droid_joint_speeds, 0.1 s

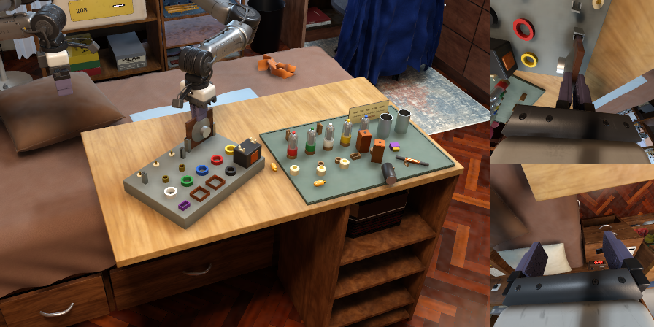R joints 90 42 -80 108 93 -99 -25, 497 -180 1048, 0 0 -100, 100 3 0, 94. L joints 73 30 -73 82 74 -97 -12, 603 176 928, 0 2 -100, -87 -50 -1, 7. Torso joints 304. Base. Camera 1916 -198 1829, -73 29 -62, 36 93 1

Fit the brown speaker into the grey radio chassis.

[0.00, 0.00, 0.00, 0.00, 0.00, 0.00, 0.00, 0.00, 0.00, 0.00, 0.00, 0.00, 0.00, 0.00, 0.00, 0.81, 0.000, 0.000, 0.000, 0.00]
